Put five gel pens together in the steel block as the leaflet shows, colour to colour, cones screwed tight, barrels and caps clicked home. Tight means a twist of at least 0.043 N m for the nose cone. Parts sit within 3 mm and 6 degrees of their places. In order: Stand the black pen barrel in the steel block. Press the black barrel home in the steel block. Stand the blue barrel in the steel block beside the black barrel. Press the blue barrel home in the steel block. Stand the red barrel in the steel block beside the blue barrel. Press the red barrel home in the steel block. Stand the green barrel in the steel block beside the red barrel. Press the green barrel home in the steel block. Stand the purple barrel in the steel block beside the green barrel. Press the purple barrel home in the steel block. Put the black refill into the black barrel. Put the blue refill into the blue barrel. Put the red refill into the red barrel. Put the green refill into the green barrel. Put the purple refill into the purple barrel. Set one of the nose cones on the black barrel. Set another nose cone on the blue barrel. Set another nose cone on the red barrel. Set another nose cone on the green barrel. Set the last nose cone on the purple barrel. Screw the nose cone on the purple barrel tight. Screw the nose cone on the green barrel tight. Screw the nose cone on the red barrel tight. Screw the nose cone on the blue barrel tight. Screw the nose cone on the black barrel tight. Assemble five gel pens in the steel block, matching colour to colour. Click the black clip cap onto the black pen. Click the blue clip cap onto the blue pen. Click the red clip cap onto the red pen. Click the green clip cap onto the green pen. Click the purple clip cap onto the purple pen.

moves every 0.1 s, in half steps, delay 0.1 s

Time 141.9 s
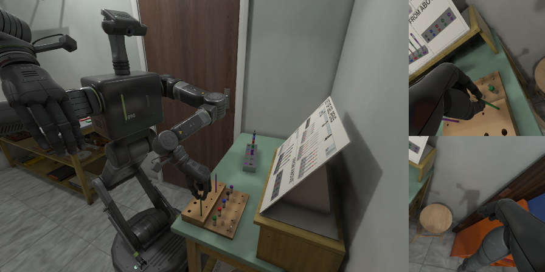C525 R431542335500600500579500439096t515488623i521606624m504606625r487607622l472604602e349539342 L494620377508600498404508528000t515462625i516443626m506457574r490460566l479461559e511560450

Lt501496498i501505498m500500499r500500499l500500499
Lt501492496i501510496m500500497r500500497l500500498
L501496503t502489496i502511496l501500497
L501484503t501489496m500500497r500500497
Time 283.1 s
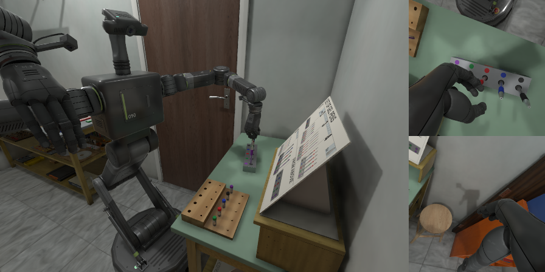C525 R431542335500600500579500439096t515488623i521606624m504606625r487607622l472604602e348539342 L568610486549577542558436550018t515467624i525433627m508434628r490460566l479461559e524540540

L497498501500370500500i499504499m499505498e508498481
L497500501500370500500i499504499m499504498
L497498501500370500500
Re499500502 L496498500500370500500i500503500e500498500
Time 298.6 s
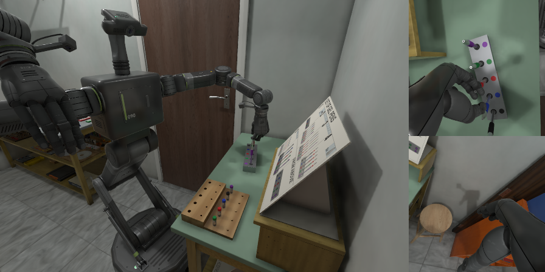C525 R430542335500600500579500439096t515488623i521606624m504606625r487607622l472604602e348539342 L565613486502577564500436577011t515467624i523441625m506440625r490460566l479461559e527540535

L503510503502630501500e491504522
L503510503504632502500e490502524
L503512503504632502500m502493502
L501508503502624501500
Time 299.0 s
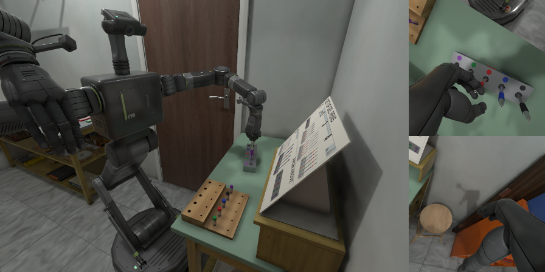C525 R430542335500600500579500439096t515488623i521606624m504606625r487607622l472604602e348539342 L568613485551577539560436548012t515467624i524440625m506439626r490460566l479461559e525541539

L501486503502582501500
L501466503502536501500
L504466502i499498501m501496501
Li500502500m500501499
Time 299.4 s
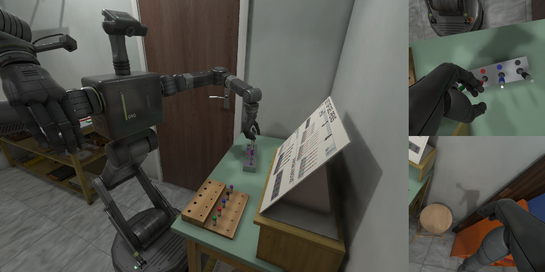C525 R431542335500600500579500439096t515488623i521606624m504606625r487607622l472604602e348540342 L568610484564577505576436506018t515467624i524434627m508433628r490460566l479461559e522541544

Li500505499m499506498
L498498499i500506498m498506498
Li500504499m499505499
L500498500500476500500
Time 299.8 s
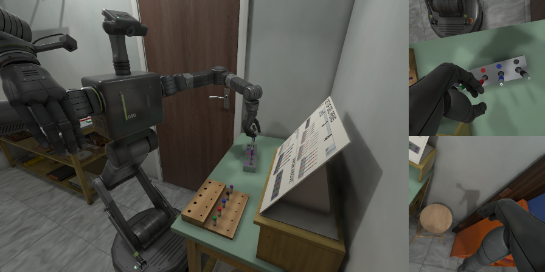C525 R431542335500600500579500439096t515488623i521606624m504606625r487607622l472604602e348539342 L569608484564577505576436506014t515467624i523438626m507437626r490460566l479461559e522541545

L501494503500432500500e508492481
L500492504500394500500
L500490506500380500500
Re502500501 L501492509500378500500e509492478
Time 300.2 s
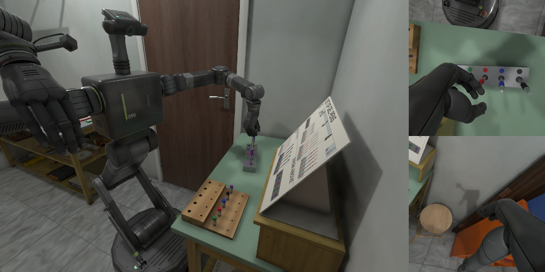C525 R431542335500600500579500439096t515488623i521606624m504606625r487607622l472604602e348539342 L568607485554577535564436542012t515467624i523440626m507440626r490460566l479461559e524540540

L500490511500378500500e507490483
L501492513500378500500e505494487
L499492513500378500500e502498494
L500494515501378498500e499500502
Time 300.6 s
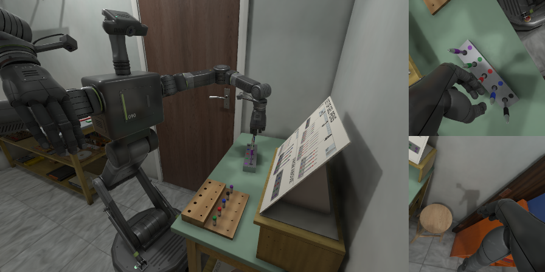C525 R431542335500600500579500439096t515488623i521606624m504606625r487607622l472604602e348539342 L567606488516577562520436574012t515467624i523440626m507440626r490460566l479461559e525539538

L501494513501378498500e496502509
L501494513500380500500e491500516
L501494513500378500500e489500521
L502496516500378500500e487502527
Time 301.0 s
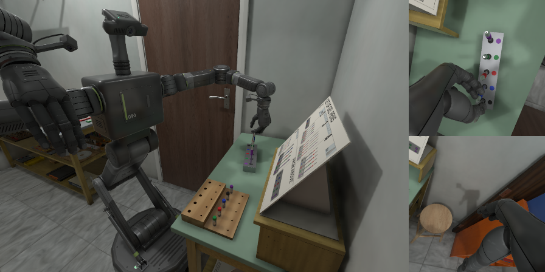C525 R431542335500600500579500439096t515488623i521606624m504606625r487607622l472604602e348539342 L565605491465576554458436564012t515467624i523440626m507440626r490460566l479461559e525539539

L502498516500378500500e485506533
L504498512500378500500e481506536
L502500512500380500500e479506537
L504502512500378500500e478508538
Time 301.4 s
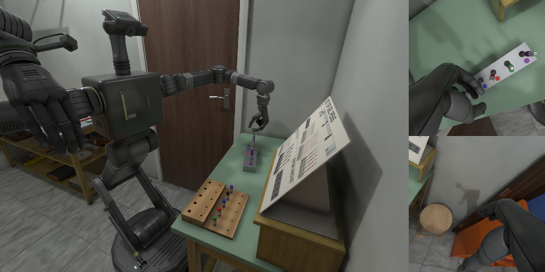C525 R431542335500600500579500439096t515488623i521606624m504606625r487607622l472604602e348539342 L565604492436576509424435511012t515467624i523440626m507440626r490460566l479461559e522539545

L504502510500378500500e475510540
L505500509500378500500e477510536
L503502508502378501500
L505504509502376501500
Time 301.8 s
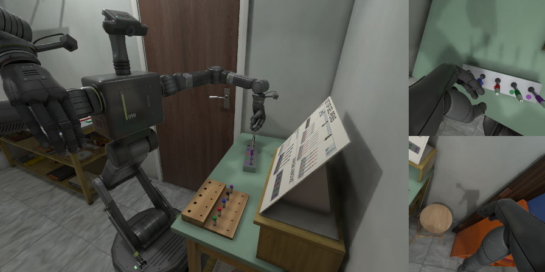C525 R431542335500600500579500439096t515488623i521606624m504606625r487607622l472604602e348539342 L566605492455576454446435446012t515467624i523440626m507440626r490460566l479461559e515542555

L504506506499376502500
L505506504500378500500
L503506503500380500500
L504504502500404500500
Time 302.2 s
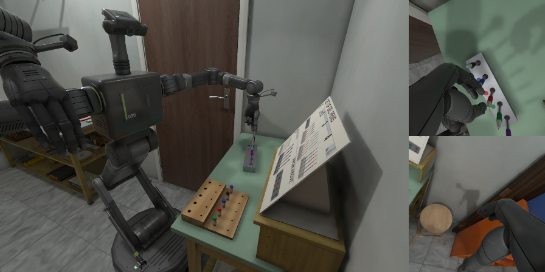C525 R431542335500600500579500439096t515488623i521606624m504606625r487607622l472604602e348539342 L569606492498576436497435424012t515467624i523440626m507440626r490460566l479461559e513544558

L502502501499446502500
hold
hold
hold
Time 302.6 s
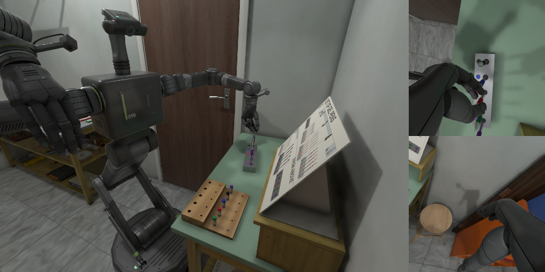C525 R431542335500600500579500439096t515488623i521606624m504606625r487607622l472604602e348539342 L570607493525576441530436430012t515467624i523440626m507440626r490460566l479461559e512544558

hold
L501512498
L501526498
L500538500
L500536500500508500500e503498497
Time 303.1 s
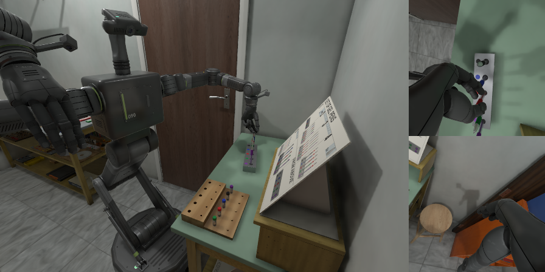C525 R431542335500600500579500439096t515488623i521606624m504606625r487607622l472604602e348539342 L570610493525576441530436430012t515467624i523440626m507440626r490460566l479461559e513545558

Re503504499 L498524499500550500500m500499500e503496497
L497514501500596500500e504496495
L497512501500624500500i500496501m500494502e508500490
L499510502500630500500i501494501m501493503e514496482
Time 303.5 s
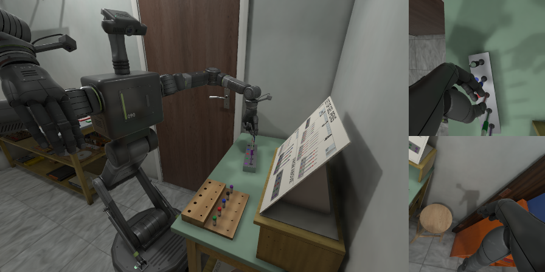C525 R430542335500600500579500439096t515488623i521606624m504606625r487607622l472604602e348539342 L569613492506576436507435424007t515467624i523444624m506445623r490460566l479461559e513544557

L499510502500632500500i501493501m501491503
L497508501502632501500i501492502m501490504
L497508503502630501500i501491503m501490504
L497510503500630500500i500491503m501490504e524494467
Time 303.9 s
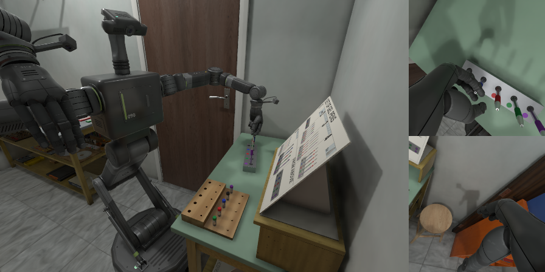C525 R430542335500600500579500439096t515488623i521606624m504606625r487607622l472604602e348539342 L567613493454577455445436447008t515467624i524444624m506444623r490460566l479461559e517543553

L498510504500632500500i500491503m502490504e523492464
L500510506502632501500i500490503e518494466
L500512506502632501500m502490503e517500470
L500512506501632503500i500490502m502490503e516500472
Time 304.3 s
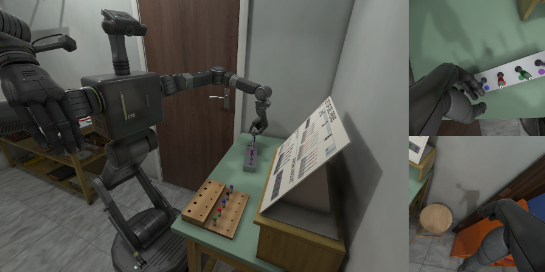C525 R430542335500600500579500439096t515488623i521606624m504606625r487607622l472604602e348540342 L566613496437577507423436509010t515467624i524442625m506442625r490460566l479461559e521541546

L500512506501632503500e510500480
L500512506501632503500i500490502e508500486
L500512504502632501500i500490502m502491503
L502512505502632501500
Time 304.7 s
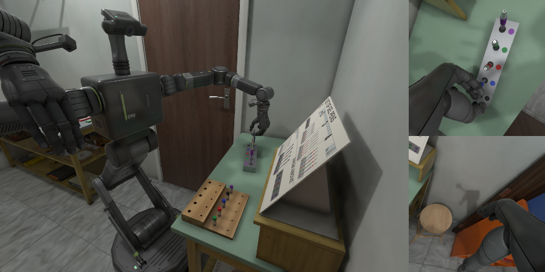C525 R430542335500600500579500439096t515488623i521606624m504606625r487607622l472604602e348540342 L567613498467577554459437566011t515467624i524441625m506440625r490460566l479461559e523541542

L502512505502632501500i500489502
L502514505504632502500e494500515
L502514505504632502500
L503512503504632502500m503491503
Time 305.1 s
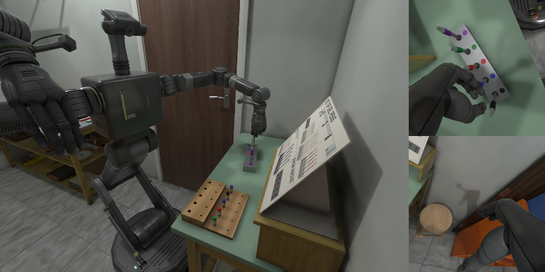C525 R430542335500600500579500439096t515488623i521606624m504606625r487607622l472604602e348540342 L570613498529577557532436570011t515467624i524441625m506440625r490460566l479461559e522541545

L503514503504632502500m503492503
L503510503504622502500
L502496505504582502500
L502482505502528501500i500490503
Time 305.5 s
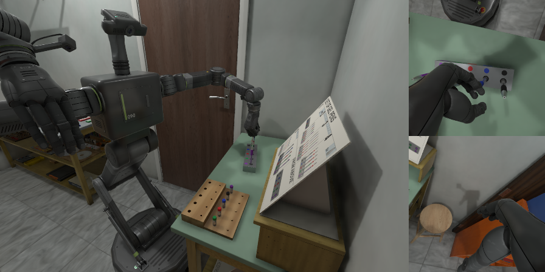C525 R430542335500600500579500439096t515488623i521606624m504606625r487607622l472604602e348540342 L572612496561576522571435527012t515467624i524440625m506439626r490460566l479461559e519543549

L503484503502458501500i499492502m502496502e508490490
L499490502500406500500i499498500m501500500e517486474
L497494501500376500500i498502499m500503499e522488468
L496496500500370500500i498504499m500505498
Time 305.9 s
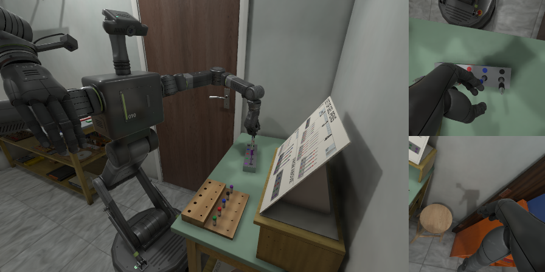C525 R431542336500600500579500439096t515488623i521606624m504606625r487607622l472604602e348539342 L572610498556576531567436537021t515467624i525431628m508431628r490460566l479461559e520542549

L496498500500370500500i499504499m500506498
L496498500500370500500i499504499m500506498e513494479
L498498499500370500500i499504499m500505498
L498498499500368500500m499504499
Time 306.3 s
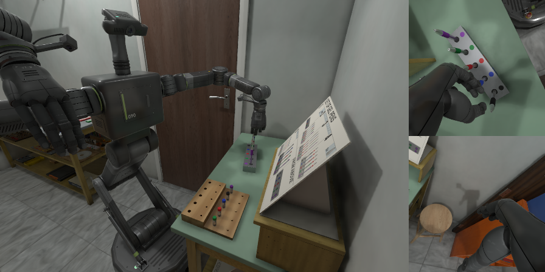C525 R431542335500600500579500439096t515488623i521606624m504606625r487607622l472604602e348539342 L569610499511576563513436575015t515467624i523437626m507437626r490460566l479461559e523541543

Re499500502 L496500498500370500500i500502500e500500500
L496498500500370500500m499500500
L498498499501372498500i501501500
L498498499500370500500e490504524
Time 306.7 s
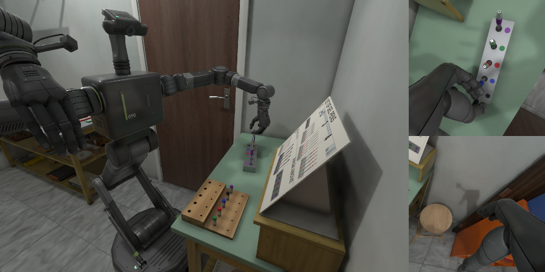C525 R431542335500600500579500439096t515488623i521606624m504606625r487607622l472604602e348539342 L567610498452576543443435551012t515467624i523440626m506440625r490460566l479461559e522541544

L499500497500370500500
L499500497500370500500
L500500496500370500500i500499500e479502535
Re503502499 L500498496500370500500
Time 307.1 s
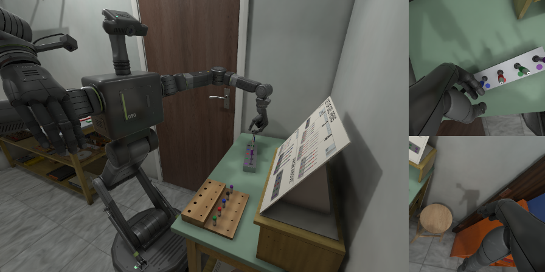C525 R431542335500600500579500439096t515488623i521606624m504606625r487607622l472604602e348539342 L566610496436576497424435497011t515467624i524441625m506440625r490460566l479461559e520542548

L501498498500372500500e480504533
L501500498502370501500
L503496497500370500500
L501500498499370502500
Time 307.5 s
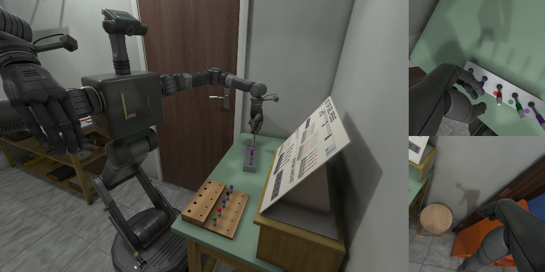C525 R431542335500600500579500439096t515488623i521606624m504606625r487607622l472604602e348539342 L567610493469577444462436433012t515467624i524440625m506440625r490460566l479461559e514543556

L503500499499370502500
L503500499499376502500
L503498499500418500500
hold
